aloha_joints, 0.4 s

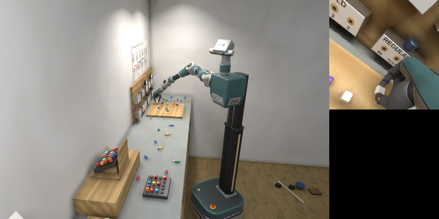R joints 65 102 -109 60 149 -25 -45, 267 -769 63, -1 1 -100, 86 -50 -1, 5, tips 15 32 124, 17 59 125, 6 44 63, -10 42 56, -22 42 51. Torso joints 776. Base. Camera 1059 1237 866, -37 -85 -39, -92 40 0
[1.142, 1.772, -1.902, 1.055, 2.606, -0.429, -0.779, 0.05, 0.015, 0.032, 0.124, 0.017, 0.059, 0.125, 0.006, 0.044, 0.063, -0.010, 0.042, 0.056, -0.022, 0.042, 0.051, 0.776, 0.000, 0.000, 0.000]

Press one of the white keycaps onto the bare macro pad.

[0.996, 1.901, -1.670, 1.364, 2.296, -0.388, -0.529, 0.00, 0.018, 0.049, 0.118, 0.018, 0.043, 0.119, 0.006, 0.045, 0.062, -0.011, 0.042, 0.056, -0.021, 0.041, 0.052, 0.775, 0.000, 0.000, 0.000]
